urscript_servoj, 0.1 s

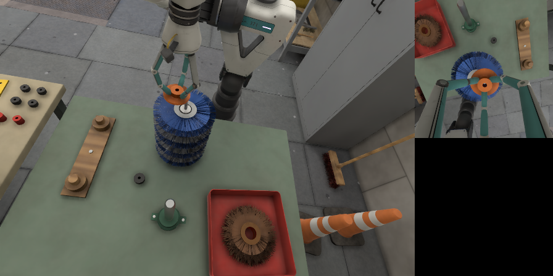R joints 121 54 -88 117 -66 104 10, 382 -171 349, 0 0 -100, -56 -83 0, 29, tips 0 -19 199, 19 11 199, -18 12 199. Torso joints 286. Base. Camera 785 -73 782, -54 3 -84, -22 96 17
servoj([2.1176, 0.9388, -1.5294, 2.0386, -1.1461, 1.8113, 0.1827])
rq_move(213)
set_thumb([0.000, -0.019, 0.199])
set_index([0.019, 0.011, 0.199])
set_middle([-0.018, 0.012, 0.199])
set_torso([0.286])
set_base([0.000, 0.000, 0.0000])

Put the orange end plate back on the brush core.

servoj([2.1196, 0.8937, -1.5471, 2.0799, -1.1318, 1.7593, 0.2593])
rq_move(234)
set_thumb([0.000, -0.009, 0.196])
set_index([0.003, 0.003, 0.194])
set_middle([-0.001, 0.004, 0.194])
set_base([0.000, 0.000, 0.0001])
